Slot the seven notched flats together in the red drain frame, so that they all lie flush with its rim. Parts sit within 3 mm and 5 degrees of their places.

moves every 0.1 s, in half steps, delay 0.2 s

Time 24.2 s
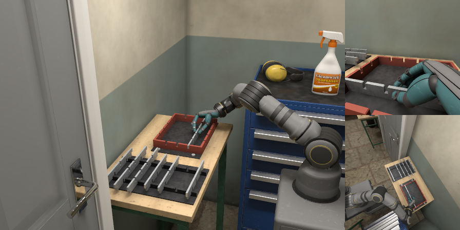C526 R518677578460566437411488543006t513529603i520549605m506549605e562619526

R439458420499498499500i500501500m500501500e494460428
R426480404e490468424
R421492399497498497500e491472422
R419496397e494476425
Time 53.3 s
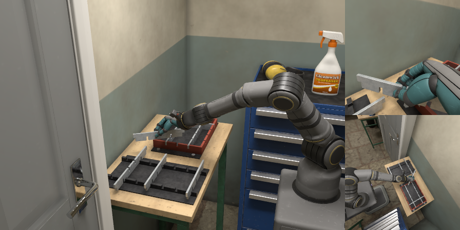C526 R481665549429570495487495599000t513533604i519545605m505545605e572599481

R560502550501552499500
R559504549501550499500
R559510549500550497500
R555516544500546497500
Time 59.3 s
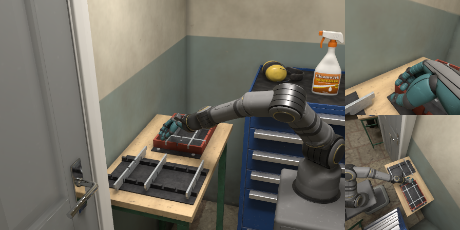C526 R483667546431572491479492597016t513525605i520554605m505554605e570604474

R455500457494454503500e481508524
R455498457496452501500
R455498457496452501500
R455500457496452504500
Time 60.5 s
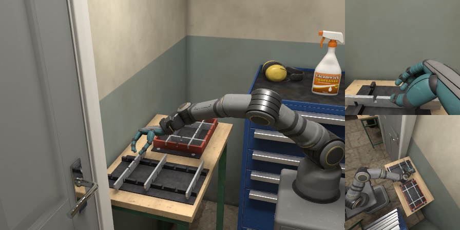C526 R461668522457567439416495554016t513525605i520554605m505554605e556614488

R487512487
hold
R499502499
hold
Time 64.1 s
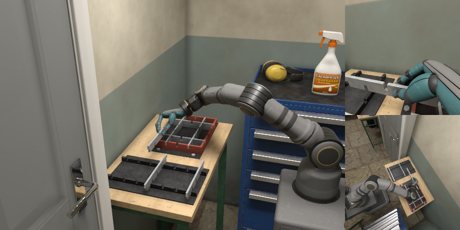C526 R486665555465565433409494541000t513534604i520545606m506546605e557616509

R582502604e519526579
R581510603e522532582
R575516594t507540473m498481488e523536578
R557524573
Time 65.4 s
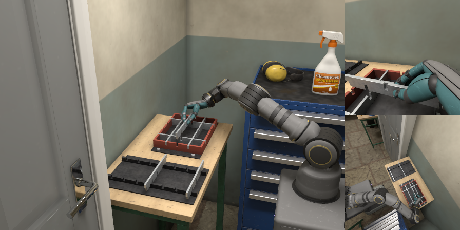C526 R508670583466565433409494541000t513534604i520545606m505546605e562625531

R499518499
R500520500
R500520500
hold
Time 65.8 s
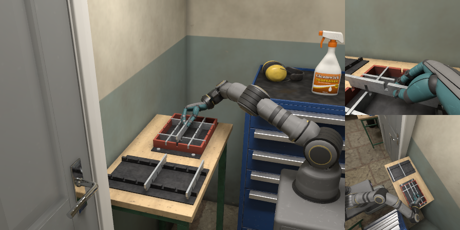C526 R507674582468566432408496539000t513534604i520545606m505546605e562626531

hold
R501502501
hold
hold
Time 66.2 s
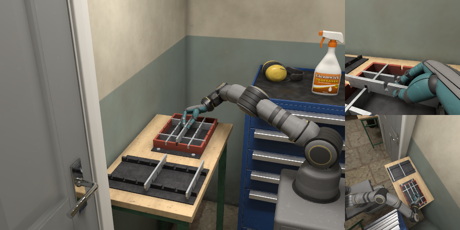C526 R508676582468566432408496539000t513534604i520545606m505546605e561627531

hold
R500498500501500499500
R501498499
R501500499
R503506500
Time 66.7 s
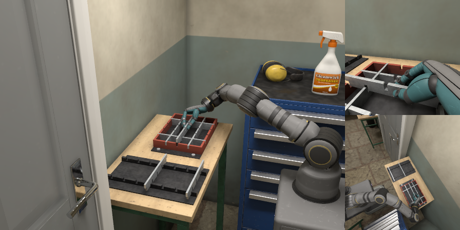C526 R508676582468567433408496539000t513534604i520545606m505546605e561627531

R501510501
R501512501i494478487
R500512500
R500512500
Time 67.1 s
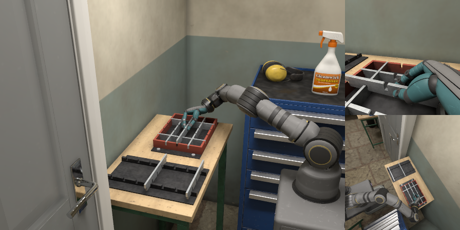C526 R508678582468567433408496539000t513534604i520545606m505546605e561628532

R500512500
R500510500
R500508500
hold
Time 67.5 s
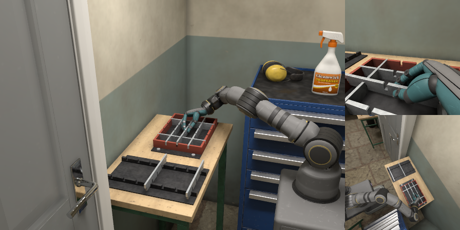C526 R508680582468567433408496539000t513533605i521545605m505546605e561629532

hold
hold
Rt503525488i496487494m500489494
Rt500502500i500499500m500499500
Rt500499500i500501500m499501500
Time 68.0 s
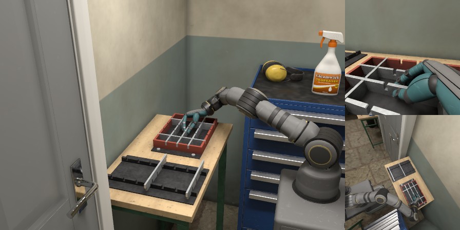C526 R508681582468567433408496539000t513533605i521545605m505546605e561629532

R501494499t500499500i500501500m499501500
R501478499t500499499i500502499m499502499
R501458496501500499500t500498499i500502499m500502499
R502434473504500499500t500493499i500507499m499508499e495456463
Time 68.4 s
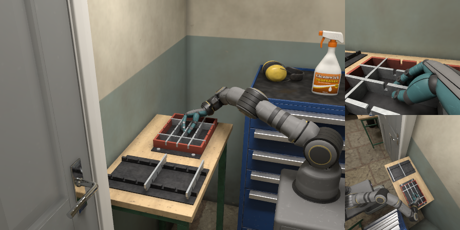C526 R508680582468567433408496539004t513531605i521548606m505548605e561629532

R503420446507500499500i499507500m500507501e489436432
R504434410510500496500t500496500i499505500
R504458381513502496500i499501500m501500500
R507482361514502495500m501498500
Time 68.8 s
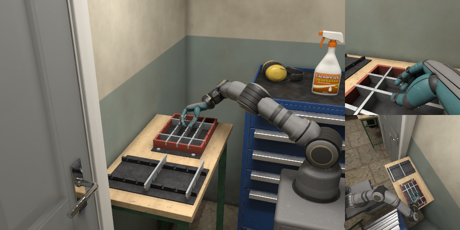C526 R508669575469570435408495539017t513525604i521554605m505555605e560619523

R510492353516500493500e523422360
R510498350514500492500m500499500e538430362
R510500350514500492500e555436365
R509500352516500493500e574442372
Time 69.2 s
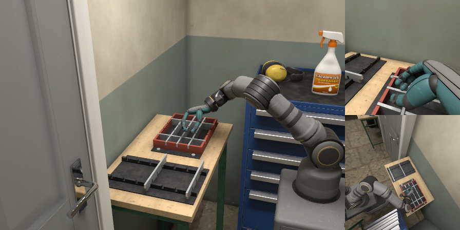C526 R509666553470576442409494540016t513525604i520554605m506553605e563606500

R512502352516500493500e588450378
R512502352514500492500e593464381
R510502353513500493500e592484377
R509504357513500493500e586506374
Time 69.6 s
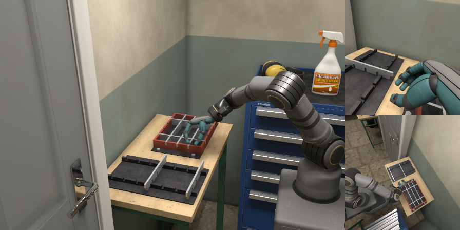C526 R511667529472582450409494541016t513525604i520554605m505553605e576597479

R507508364514500495500
R507512390
R505514422507500499500
R503512458
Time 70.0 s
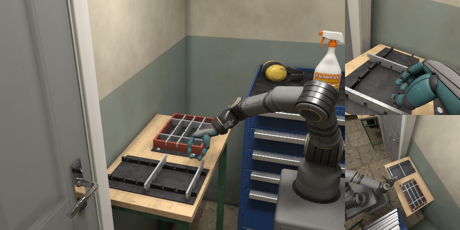C526 R513668507475586456409494541016t513525604i520554605m505553605e589600460

R500508480501498499500
hold
hold
R499500501500500500500
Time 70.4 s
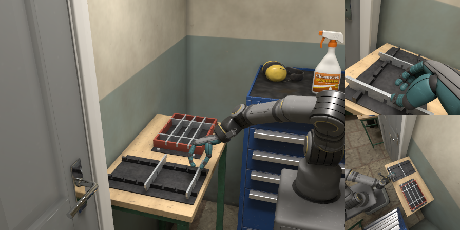C526 R513670501475587458409494541016t513525604i520554605m505553605e592601455

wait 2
R499514504
R499528504
R499542504
R499546504t500502500i500499500m500497500
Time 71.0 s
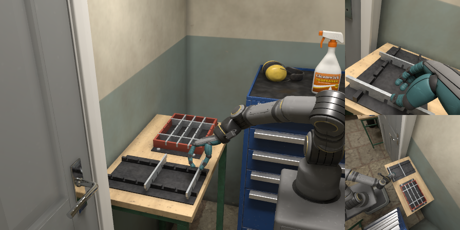C526 R513672502475587458409494541016t513525604i520554605m505553605e591601456

R500538503t500504500i500496500m500495500
R500524503t500504500
R500512500t500504500i500496500m500495500
Rt500504500i500496500m500495500
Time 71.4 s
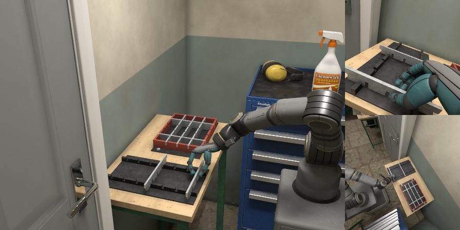C526 R513678502475587458409494541009t513528604i520551605m505549605e588602458

Rt500504500i500496500m500495500
Rt500504500i500496500m500499500
Rt500499500i500496500m500500499
hold
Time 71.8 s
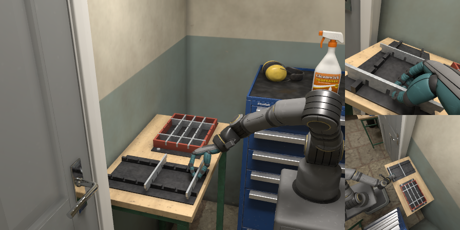C526 R513679502475587458409494541003t513530605i520547605m506546606e588602458

Rt501516494i498493497m499490496
Rt504532483i496487493m498484491
Rt506541473i495482489m498479487
R500496503t506539474i496482490
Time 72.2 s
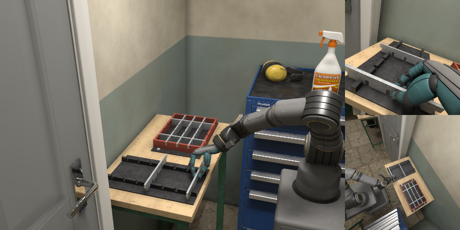C526 R513679502475587458409494541001t513532604i520545605m506545605e588602458

R500478503t506538475
R500456506499502499500
R501434521499512501500
R502422542499522501500
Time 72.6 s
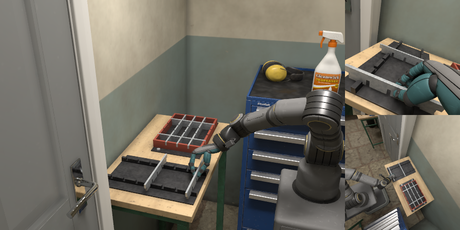C526 R513676502475587458409494541000t512533604i519545605m505545605e589601457

R503434567499536501500
R505456582499544501500
R505478591499548501500
R505490593500550503500
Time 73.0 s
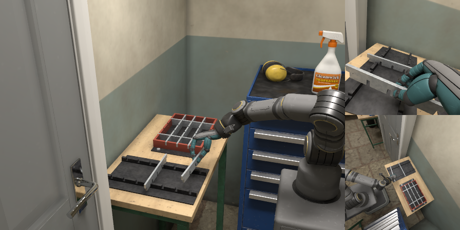C526 R513666510468587462417494555000t513533604i519545605m505545605e592602455

R505496593500550503500
R505498593500550503500
R505500593499552501500
R505500593499552501500
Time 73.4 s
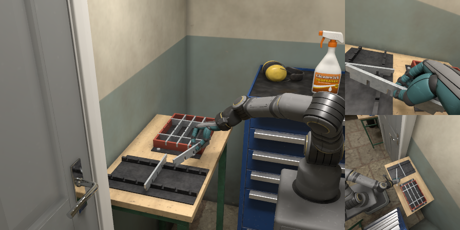C526 R513665526458586472436493576000t513533604i519545605m505545605e588603456

R503500592500552503500
R503498592500550503500
R503498592500550503500
R503498595500552503500
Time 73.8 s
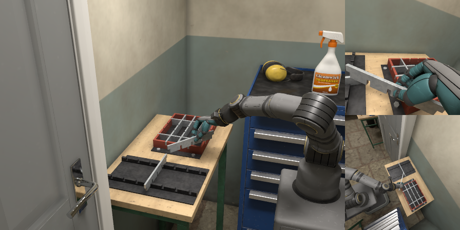C526 R513665541451586485460493591000t513533604i519545605m505545605e582604458

R503500595500552503500
R502500593501552501500e438538519
R503500592500550500500e430552518
R502500591499550501500
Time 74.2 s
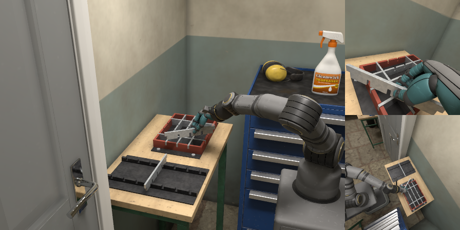C526 R514665557447585499488493599000t513533604i519545605m505545605e573608462

R503502592499552501500t506537476m498479486
R503504592500552503500
R502508591500550503500
R502514585500548503500
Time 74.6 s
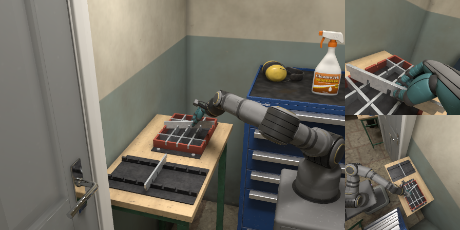C526 R514665572449585514516494598000t513533604i519545605m505545605e561618466

R502522568500538503500
R504526550501528501500
R502520528
hold
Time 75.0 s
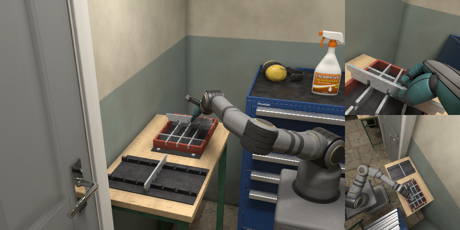C526 R514668584452584525538495592000t513533604i519545605m505545605e552629473

hold
hold
hold
R500500500503498500500
R500504500506494497500
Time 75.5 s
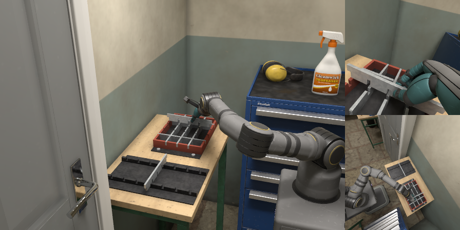C526 R514670586453584527541494591000t513533604i519545605m505545605e551631474

R497506500507492496500
R497508500507490496500
R497512500
R500516500e499508496
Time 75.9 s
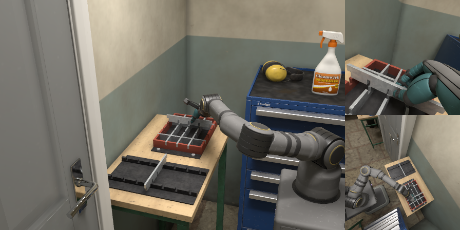C526 R514671586454584528538490592000t513533604i519545605m505545605e551631473

R500520500e497512497
R501520501
R501514501
hold
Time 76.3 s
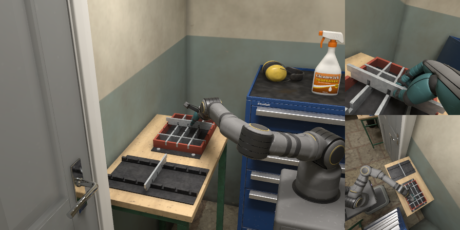C526 R514674586454584528536489593000t513533604i519545605m505545605e551632473

hold
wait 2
R501500501t505536477
R501502501501500501500
R501506501
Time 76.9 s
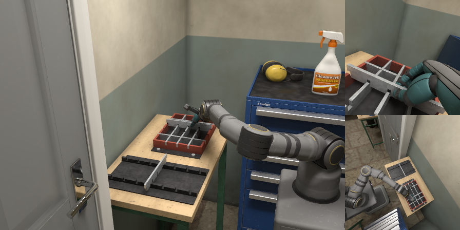C526 R514675586454584528536489593000t513533604i519545605m505545605e551633473

R500508500
R500512500
R500512500
R501514501
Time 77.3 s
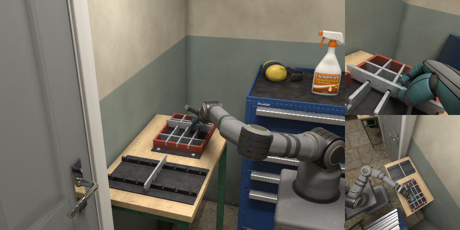C526 R514677586453584528536489593000t513533604i519545605m505545605e551633473

R501512501
R501512501
R500510500
R500508500
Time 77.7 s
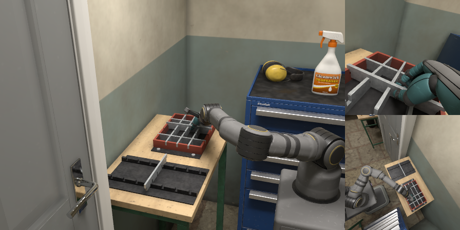C526 R514679586453584528536489593000t513533604i519545605m505545605e551633473

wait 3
Rt502522490i498489495m499488493
Rt500502500i500499500m500499500
Rt500499500i500501500m500501500
R500496500t500499500i500502500m501501500
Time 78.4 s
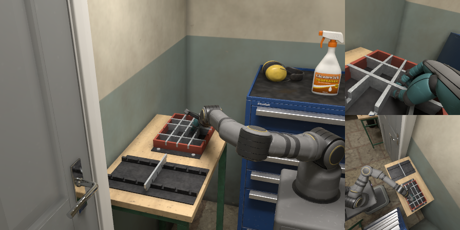C526 R514680586453584528536489593001t513532604i519546605m504545605e551634473

R500480500t500499499i500502499m500502499
R499460499500498500500t500498499i500502499m500502499
R492438486500490500500t500494500i500507500m500507500
R485428467500478500500
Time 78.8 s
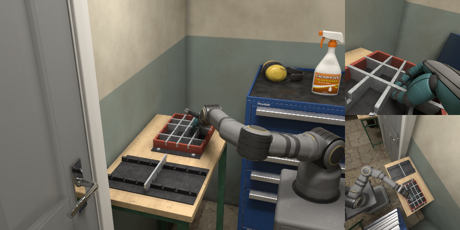C526 R514677586453584528536489593005t513530604i519548605m505548605e551633473

R477440447500468500500t500496501i500504501e538434474
R470460435499458499500e547428474
R465482427499454499500e550428479
R464492426499452499500i501499500
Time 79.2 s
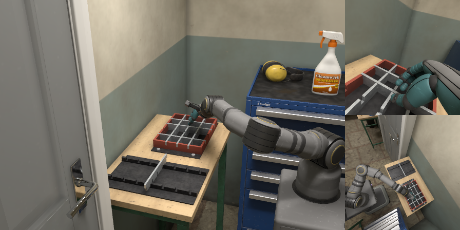C526 R510668578449584521521489597016t513525605i519554605m505554605e556623469

R464498423499452499500
R463498425499450499500
R461500423499450499500e541454502
R463500425499450499500e533466499
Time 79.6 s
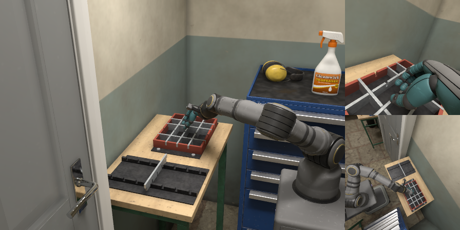C526 R504667565447584506494489599016t513524605i520553605m505554605e565612468

R461500423499450499500e525476497
R461500423497450497500e520480500
R461500423497450497500e516484502
R461498423499450499500e511488503
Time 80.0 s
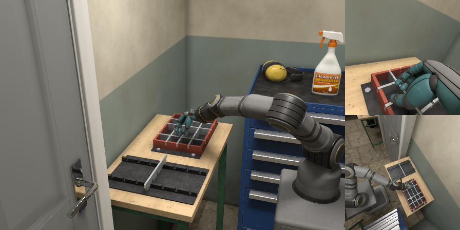C526 R498667552448585491467490594016t513525605i520553605m505554605e570607468

R461498423497450500500
R461498423497452500500
R461498423497452500500
R461500423499452499500
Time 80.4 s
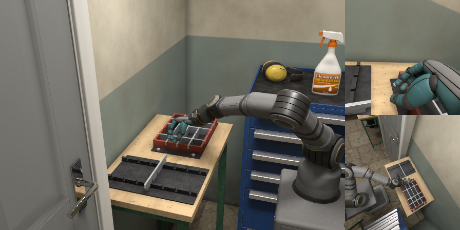C526 R492667539453585476442491581016t513525605i520553605m505554605e571605468

R460502425499450499500
R460502425497450497500e487506513
R461506426497452497500e483510511
R464508429499456499500e482512510
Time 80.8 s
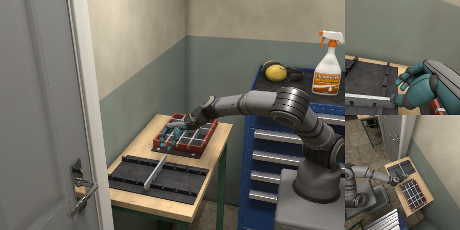C526 R486667525463585464422492562016t513525605i520553605m505554605e571605470

R471512442499464499500e482512510
R479514459497474500500
R489512477497484500500
hold
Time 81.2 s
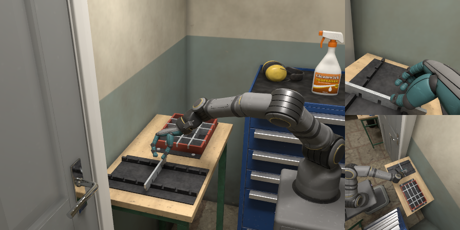C526 R481669515473586456410494544016t513525605i520553605m505554605e568606471

hold
hold
hold
hold
hold
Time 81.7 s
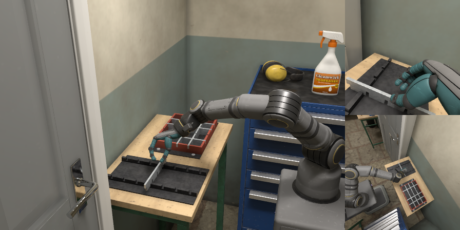C526 R480670513474585455409494541016t513525605i520553605m505554605e567607472

R499498504
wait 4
R500514500
R501530499
R501544499
